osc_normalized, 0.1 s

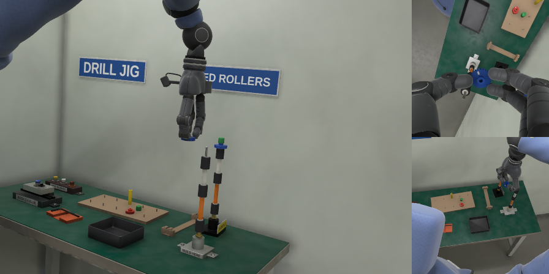R 647 -105 295, 0 1 -100, 60 80 1, 24, tips 0 -24 159, 15 22 161, -15 22 161. Camera 221 -1060 441, 44 89 -13, 90 -43 9

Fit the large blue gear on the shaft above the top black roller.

[0.022, -0.047, 0.015, 0.011, 0.002, -0.124, 0.87, 0.000, 0.000, 0.000, 0.000, 0.000, 0.000, 0.000, 0.000, 0.000]
